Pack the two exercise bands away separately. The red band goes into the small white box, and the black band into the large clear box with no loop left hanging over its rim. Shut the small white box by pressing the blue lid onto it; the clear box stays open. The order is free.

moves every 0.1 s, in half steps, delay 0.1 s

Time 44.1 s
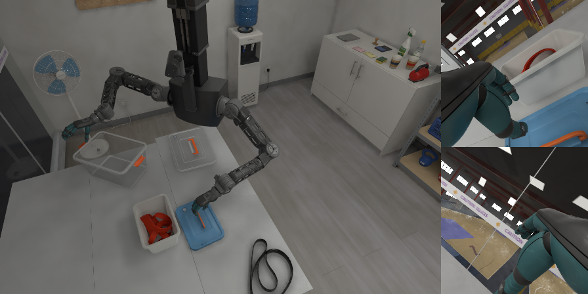C545 R291743517451574455447433448096t515488623i521606624m504606625r487607622e320718643 L461814449469594486583534545037t515480624i521428625m504429625r488427621e561780524

L545530532501510519500t500501500i501500500
L515510511t501494499i500503500m500503500
Lt500499500i500499500m499500500
Lt500493499i500503500m500502500
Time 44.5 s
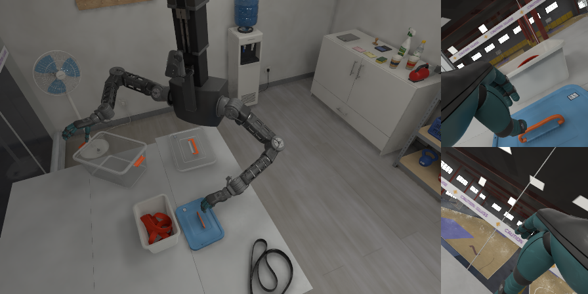C545 R291743517450574455447433448096t515488623i521606624m504606625r487607622e320718643 L469819455458590489581543540031t515476624i521430625m504431625r488430621e570777533

L497506499t500501500i500500501m500499500
L484534498t500501500
L469562493
L460574492i500500499
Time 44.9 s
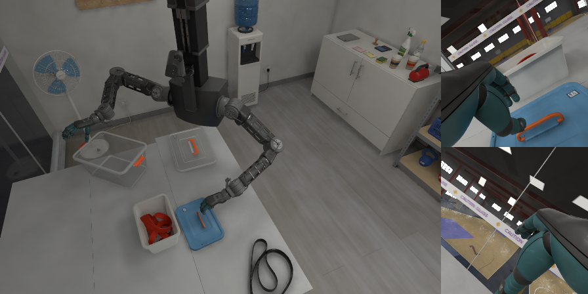C545 R292743516450574455447433448096t515488623i521606624m504606625r487607622e320718643 L467824455458590489581542540030t515475624i521430626m504430625r488430621e568779533

L463572493
L472560494499498498500
L479546496t500496500i500504500m500505500r500504500
L486530497
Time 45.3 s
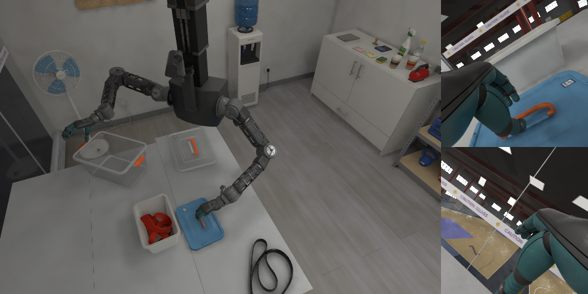C545 R291743517450574455447433448096t515488623i521606624m504606625r487607622e320718642 L460838453459590489581542541030t515476624i521430625m504430625r488430621e558788532

L491522499m500505500r500504500
L497510499500500500500t500497500i500504500m500505500r500504500
Lt500497500i500504500m500505500r500504500
Lt500497500i500504500m500505500r500504500
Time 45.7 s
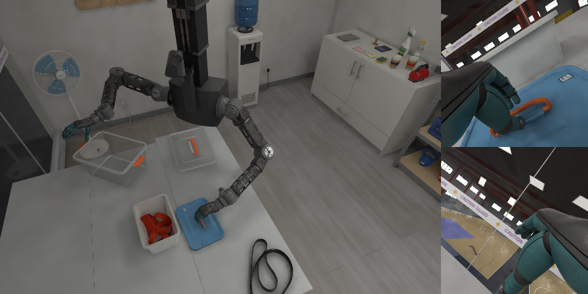C545 R291743517450574455447433448096t515488623i521606624m504606625r487607622e320718642 L458842453459590489581542541020t515471624i521436625m504437625r488436621e555791532

Lt500497500i500504500m500505500r500504500
Lt500497500i500504500m500505500r500504500
Lt500496500i500504500m500505500r500504500
Li500505500m500505500r500504500
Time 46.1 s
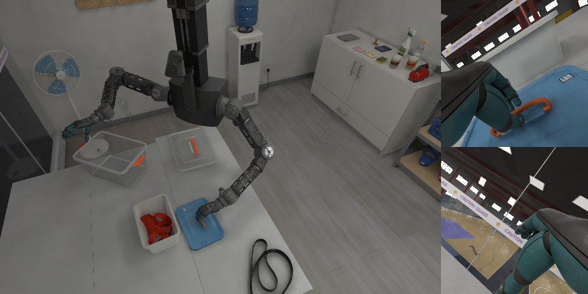C545 R291743517450574455447433448096t515488623i521606624m504606625r487607622e320718643 L458841453459590489581542541011t516468624i521441625m504443626r488441621e555791532

Lt499496500i500505500m500505500r500504500
Lt499496500i500505500m500501499r500504500
Lt500501500i500505500m500500499r500504500
L500502500t500496499i500502499m500503499r500507500
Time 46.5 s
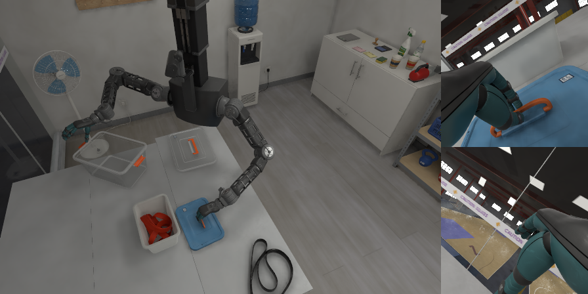C545 R291743517450574455447433448096t515488623i521606624m504606625r487607622e320718643 L458841453459590489581542541005t515465625i521445626m504445626r488445621e555791532

Lt501488496i500506497m500506498r500501500
Lt502479492i499508495m500507497r500502499
L500484500t502478492i499509496r500503498
L503456501m501507497
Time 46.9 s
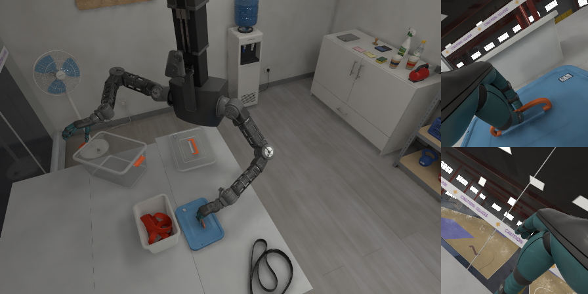C545 R291743517450574455447433448096t515488623i521606624m504606625r487607622e320718643 L458841453459591489581542541002t515464624i521447625m504447625r488447622e555791532

L512430502498500505500t502481493r500502499
L523414504495500509500t501481493i500511496
L529408508496500510500
L529402508494500513500
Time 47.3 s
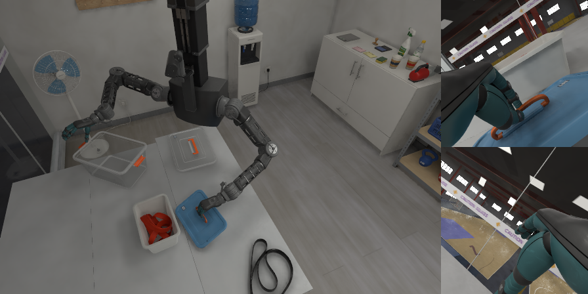C545 R292743517451574455447433448096t515488623i521606624m504606625r487607622e320718643 L461826453456589487579546540001t516464624i521446625m505448625r487449621e561786533

L522398506494500513500
L515398505494500513500
L505396502496500510500e526462496
L497396499496502510500e520466490
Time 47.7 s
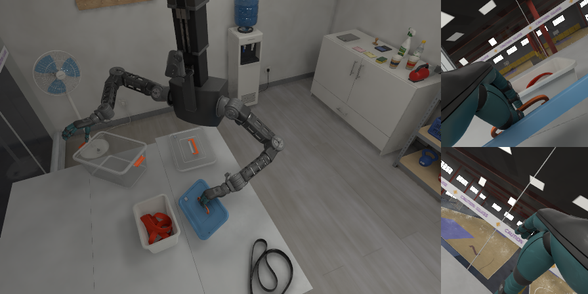C545 R292743517451574455447433448096t515488623i521606624m504606625r487607622e320718643 L465804455448584483575554538001t516464624i522446625m505448625r487449621e570778535

L491398495496502510500e511472485
L485404495496500510500e505476481
L460432490497500508500t499481493
L429468479
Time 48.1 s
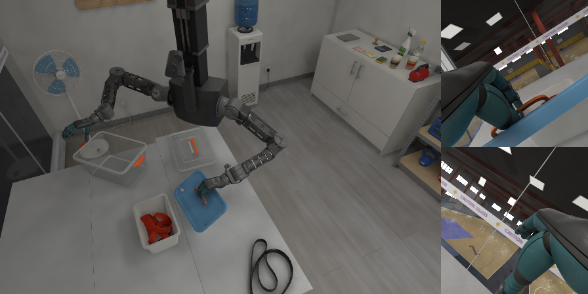C545 R292743517450574455447433448096t515488623i521606624m504606625r487607622e320718643 L463783454442579481571560536001t516464624i522446625m505448625r487449621e573771532

L407490473499502503500
L398496472
L396500473
L396500473
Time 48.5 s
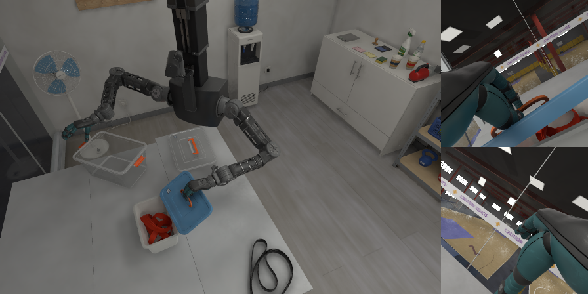C545 R291743517450574455447433448096t515488623i521606624m504606625r487607622e320718642 L443781448441579481571561535002t516464624i522446625m505448625r487449621e560777520

L396500471500502500500
L397502470
L398506472
L401514473
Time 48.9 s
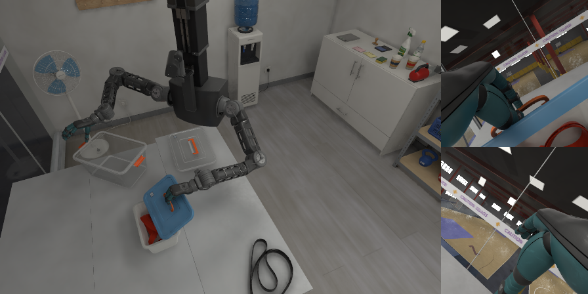C545 R291743517450574455447433448096t515488623i521606624m504606625r487607622e320718642 L421781442441579482571561534002t516464624i522446625m505448625r487449621e540782509

L403528474498502501500
L408540474
L437534482
L473518491
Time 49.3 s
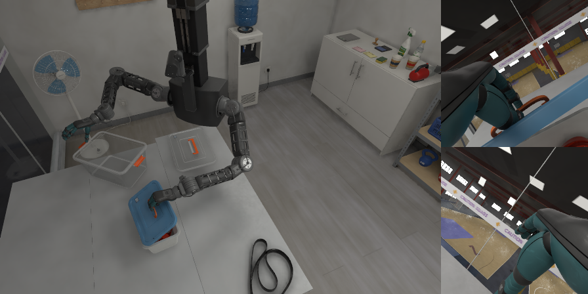C545 R291743517450574455447433448096t515488623i521606624m504606625r487607622e320718642 L401787437440578483572562533001t516464624i522446625m505448625r487449621e520784503

hold
hold
L503512503497504499500
L502524506494510496500
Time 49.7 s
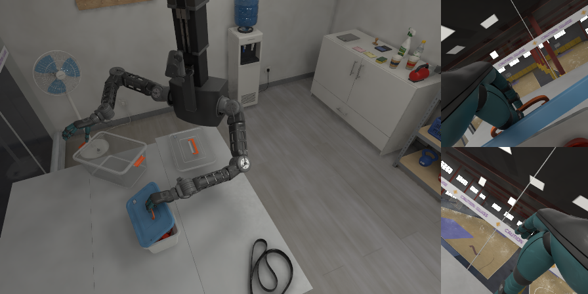C545 R292743517450574455447433448096t515488623i521606624m504606625r487607622e320718642 L400788436440578482572562533001t516464624i522446625m505448625r487449621e517784503

L505530507494512496500
L504526505495512498500
L503516503497508499500
hold
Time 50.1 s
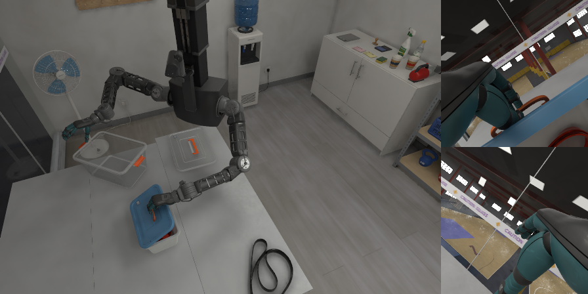C545 R292743517450574455447433448096t515488623i521606624m504606625r487607622e320718643 L400794438441579484575561524001t516464624i522446625m505448625r487449621e517785503

hold
hold
L503510501
L503522503
L506528504
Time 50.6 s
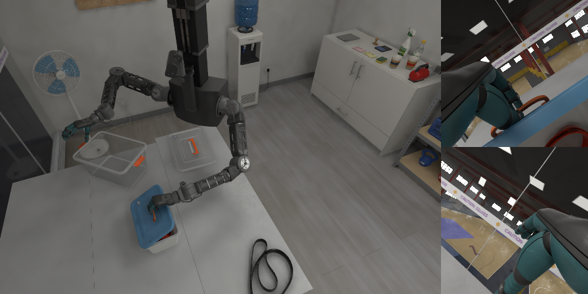C545 R291743516450574455447433448096t515488623i521606624m504606625r487607622e320718643 L401796438441579484576561524001t516464624i522446625m505448625r487449621e517785504

L509528505t498481492i498511495
L513530506
L515530505
L513528506
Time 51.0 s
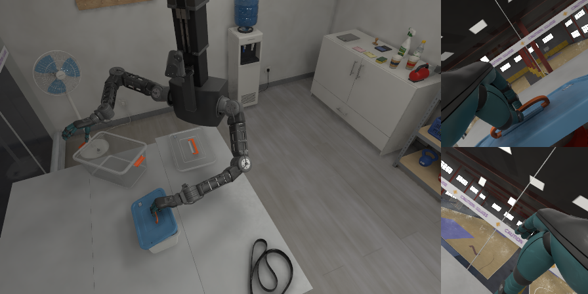C545 R291743517450574455447433448096t515488623i521606624m504606625r487607622e320718643 L403802439441579484575561524001t515464624i520447625m505448625r487449621e518788506

L510528504
L507524501
L504518500
L502508499
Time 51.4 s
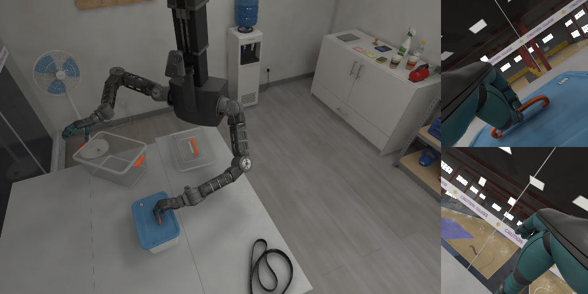C545 R291743517450574455447433448096t515488623i521606624m504606625r487607622e320718643 L405808440441579484575561524001t515464624i520447625m505448625r487449621e520790509

L500504500
hold
Lt499481493m500507496r501501500
hold
L502500499
L502496499
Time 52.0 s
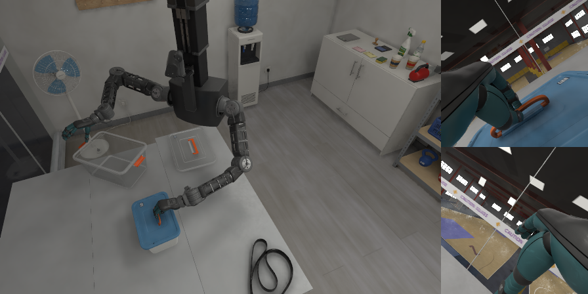C545 R291743517450574455447433448096t515488623i521606624m504606625r487607622e320718643 L405808440441579484575561524001t515464624i520447625m504448625r488449621e520790509

hold
L500496500
L501496502
Li500510496
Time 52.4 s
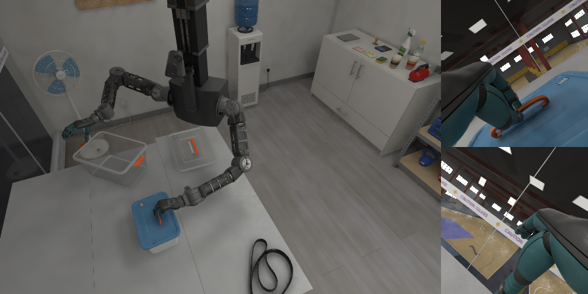C545 R291743517450574455447433448096t515488623i521606624m504606625r487607622e320718643 L405808440441579484576561524001t515464624i520447625m504448625r488449621e520790509

L503500501500498500500
L503502501
L503504501
L501508502
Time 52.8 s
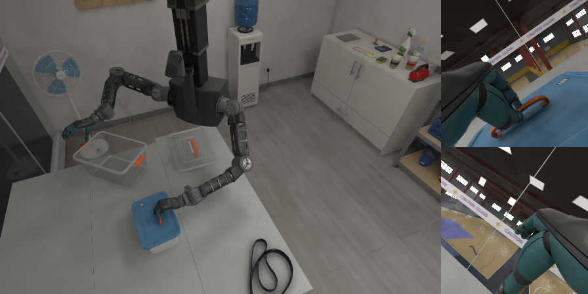C545 R291743517450574455447433448096t515488623i521606624m504606625r487607622e320718643 L405807440441579484575561524001t515464624i520447625m504448625r488449621e521790509

L501510502
L500510500
hold
hold
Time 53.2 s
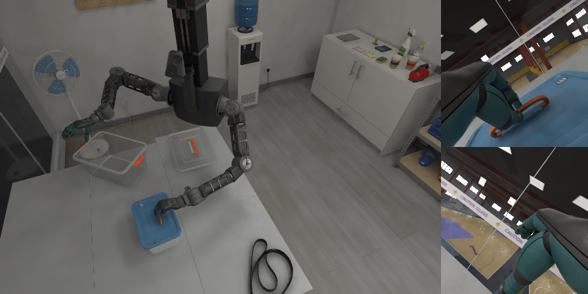C545 R292743517450574455447433448096t515488623i521606624m504606625r487607622e320718643 L405809440441579484575561524001t515464624i520447625m504448625r488449621e520791510

hold
Lt499481493i500509497
L500504500t499491497i500504499m500503499r499500500
L500506500t500501500i499500500m500499500r500499500
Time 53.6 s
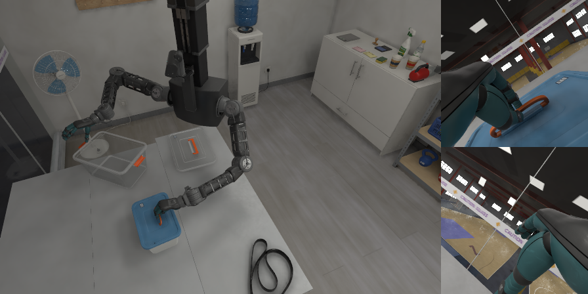C545 R291743517450574455447433448096t515488623i521606624m504606625r487607622e320718643 L405809440441579484575561524001t515464624i521447625m504448625r488449621e520791510

Lt500503500i500498500m500498500r500497500
Lt500504500i500496500m500496500r501496500
Lt500511500i500486500m500488500r500486500
L498498501501500497500t500503500i500495500m500494500r500494500
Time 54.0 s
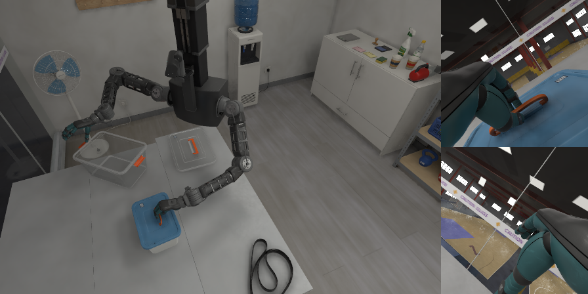C545 R291743517450574455447433448096t515488623i521606624m504606625r487607622e320718643 L405810440441579484575561524008t515468624i520443625m504445625r488445621e520791510

L496494500506498487500t500509500i500489500m500487500r500487500
L495492498511496474500t500502500i501495500m500493500r499493500
L494490496513494469500t500506500i501492500m500490500r499490500
L494490496514494466500t500503500m500495500
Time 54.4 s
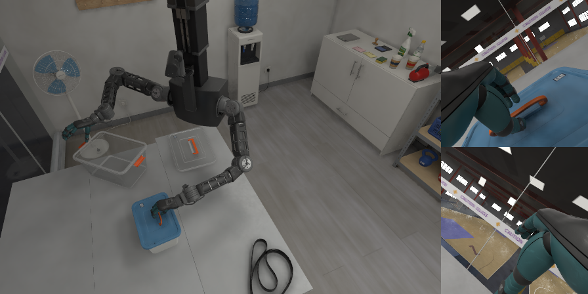C545 R291743517450574455447433448096t515488623i521606624m504606625r487607622e320718643 L405809440452587487582550529028t515475624i521432625m504432625r488432621e520788506

L492490497514494466500t500505500i500495500m500495500r500495500
L494490496514494466500t500505500i500495500m500496500r500495500
L494492496513494467500m500496500
L494492496513494467500t500504500i500496500m500496500r500496500
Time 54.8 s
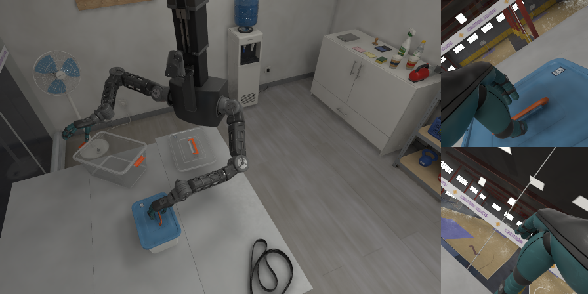C545 R291743517450574455447433448096t515488623i521606624m504606625r487607622e320718642 L404808440475597495590525537040t515481624i521425625m504426625r487425621e514780499

L492492497515494468500
L492492497513494469500
L495494498507496480500
hold
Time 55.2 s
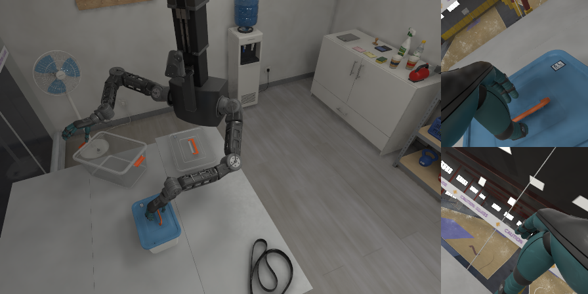C545 R291743516450574455447433448096t515488623i521606624m504606625r487607622e320718642 L404806439497600504591501542046t515484624i521422625m504422625r487422621e504772494

hold
hold
L497512499t500502500i500498500m500498500r500498500
L495522498t500503500i500497500m500497500r500497500
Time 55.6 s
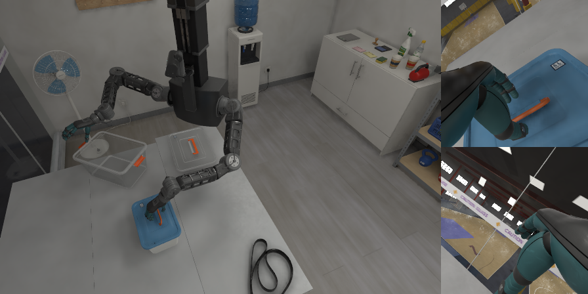C545 R292743517450574455447433448096t515488623i521606624m504606625r487607622e320718642 L404807440498600504591500542046t515484624i521422625m504422625r487422621e502771494

L495528498
L495524498i500499500e496500500
L497522499
L499518498
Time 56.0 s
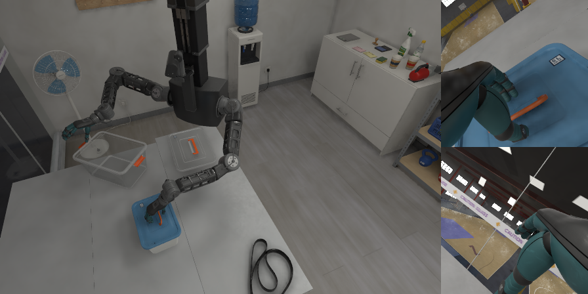C545 R291743517450574455447433448096t515488623i521606624m504606625r487607622e320718643 L403812439498600504591500542052t515486624i521420625m504420625r487419621e501772494

L502520499
L503522501
L503528501
L503534503m500498501
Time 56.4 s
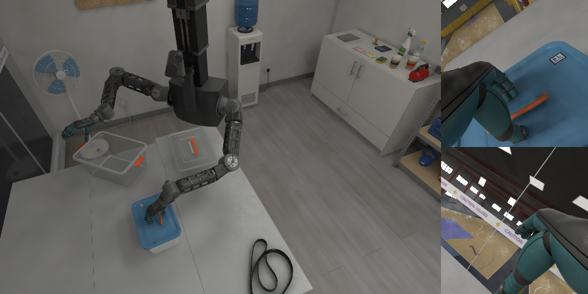C545 R291743516450574455447433448096t515488623i521606624m504606625r487607622e320718643 L402813439498600504591501542052t515488624i521420625m504422624r487419621e501772495

L506536504
Lt499496500m500495502
Li499498500
Lt499495501i499497501m500494503
Lt499494501m499493503
L509540505
L509546505t499493500i500496500m499492502
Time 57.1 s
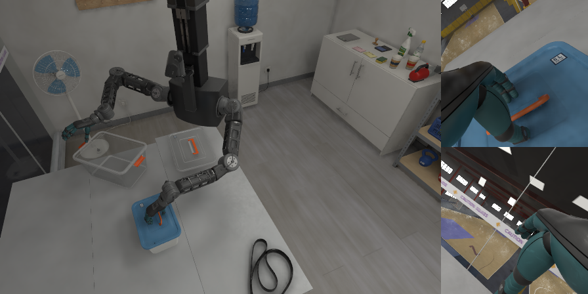C545 R291743516450574455447433448096t515488623i521606624m504606625r487607622e320718642 L402813438497600504591501542052t516490625i521421626m504423625r487419621e500772495

L509552505m499491502
L509556505t498492500m499490502
Lt498491500m499489502
Lt498490500i500495500m499488503
Lt498489500i499494500m499487503
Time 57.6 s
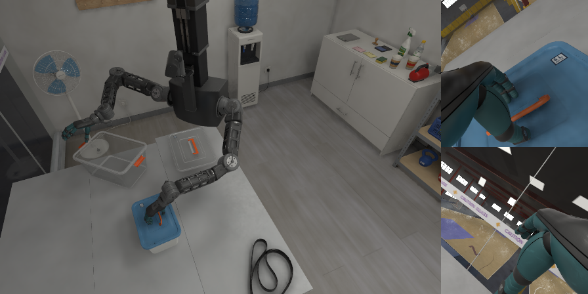C545 R291743516450574455447433448096t515488623i521606624m504606625r487607622e320718642 L402813438498600504591500542053t516490624i521422625m504423624r487419621e500772495

Lt498488500
L509552507m499486503
L509538507t497487500
L509518507t498488500i500504501m500498503r500506500
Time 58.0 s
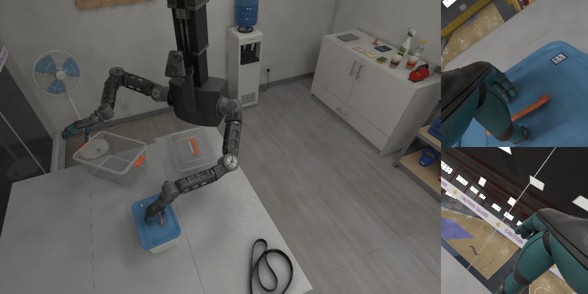C545 R292743516450574455447433448096t515488623i521606624m504606625r487607622e320718642 L402813438498600504591500542054t516489625i520418625m504422624r487419621e500772495

L505502507t499486499i501511500m500508501r500512500
L501488504t500494500i501504500m500504501r500505500
L500482504t501496500i500506499m500507499r500505500
L498478501t501498500i500506500m500506499r500504500
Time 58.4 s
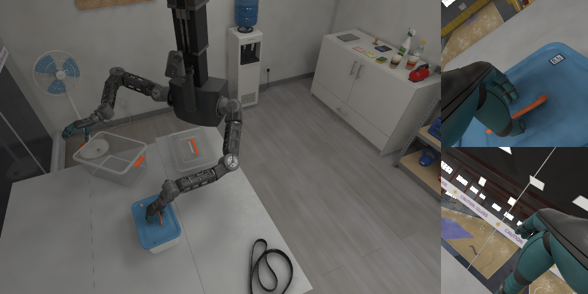C545 R291743517450574455447433448096t515488623i521606624m504606625r487607622e320718643 L402812439498600504591500542037t514477624i521424626m504425626r487427621e501772494

Lt500496500i500505500
L498496501t500496500i500505500m500505500r500505500
Lt500496500i500505500m500505500r500504500
Lt500495500i500505500m500505500r500504500
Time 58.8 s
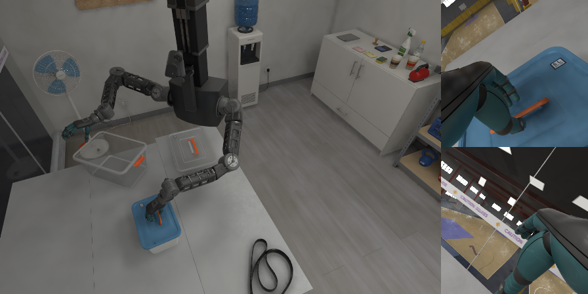C545 R291743517450574455447433448096t515488623i521606624m504606625r487607622e320718643 L402809439498600504591500542028t515474625i521431625m504432625r487433621e501771494

Lt500495500i500505500m500505500r500504500
Lt500500499i500505500m500505500r500504500
Lt500502500i500505500m500505500r500504500
Li500505500m500505500r500504500
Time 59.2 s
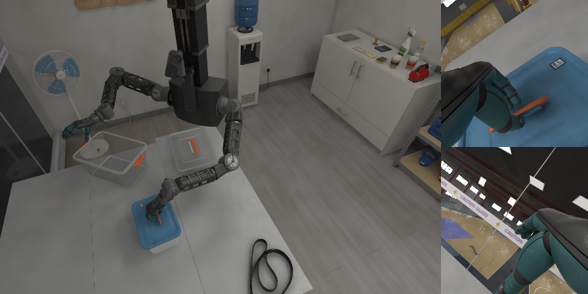C545 R291743517450574455447433448096t515488623i521606624m504606625r487607622e320718643 L402809439498600504591500542018t515471624i521437626m504438625r487438621e501771494

Li500505500m500505500r500504500
Li500506500m500505500r500505500
Li500506500m500505500r500505500
Li500506500m500505500r500505500
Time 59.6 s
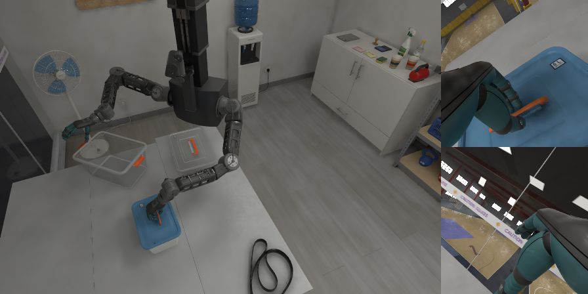C545 R291743517450574455447433448096t515488623i521606624m504606625r487607622e320718643 L402809439498600504591500542014t515473625i521444626m504444625r487443621e501771494

Lt501494499i500502499m500501499r500505500
Lt501486497i500506498m500502499
L500498500t500493500i500502500m500502500
L500496500t500499500i500500501m500499500r500503500
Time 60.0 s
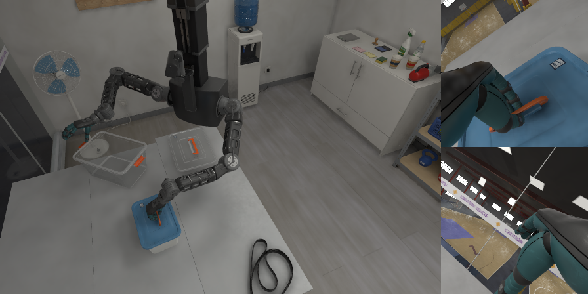C545 R292743517450574455447433448096t515488623i521606624m504606625r487607622e320718643 L402809439498600504591500542004t515467624i521448625m504447625r487448622e501771494

L500494500t501494498i499504498m500501499r501503499
L500492500t502485495i499509496m501503498r501504498
L500490500t502481493i499511495m501505498r501504498
L499488498
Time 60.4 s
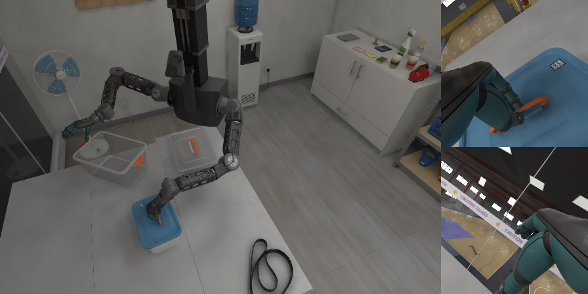C545 R292743517450574455447433448096t515488623i521606624m504606625r487607622e320718643 L402809440498600504591500542003t516466624i521448625m504448624r488449622e501771494

Lt501482494i499513495m500505498
L499494498
Li499513494
hold
L499494498
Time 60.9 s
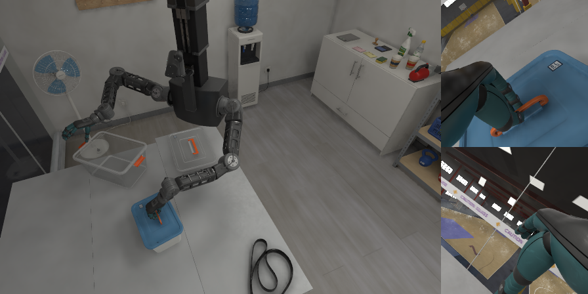C545 R292743517450574455447433448096t515488623i521606624m504606625r487607622e320718643 L402808439498600504591500542002t516466624i521448626m504449625r488450621e501770494

L497496499500502500500
L497500499500506500500
L497504499500508500500
L499506498500506500500
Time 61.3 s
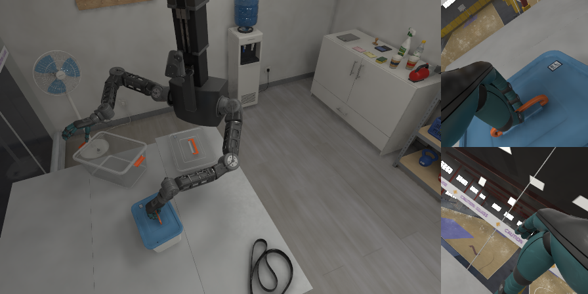C545 R292743517450574455447433448096t515488623i521606624m504606625r487607622e320718643 L402808439498600505592500540001t516466624i521448625m504449624r488451621e500770494

L499504498500506500500
L500506500500506500500t500486496i499510496m500503499r500501500
L497506499500506500500t500495499i500503499m500501500
Lt500501500i500499500m500499500r500499500
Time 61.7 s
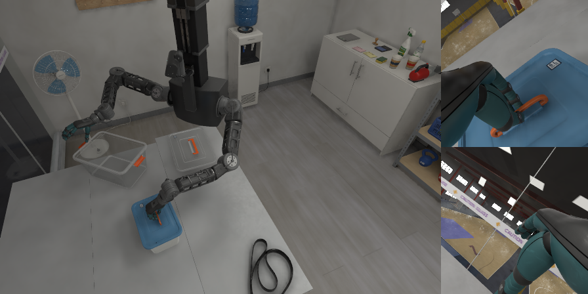C545 R292743517450574455447433448096t515488623i521606624m504606625r487607622e320718643 L402809439498600504593500536002t516466624i521448625m504449624r488451621e500770494

Lt500503500i500497500m500496500r500496500
Lt500504500i500494500m500494500r500494500
Lt499516499i500482500m500485500r500480501
Lt499516500i500480500m500481501r500476501
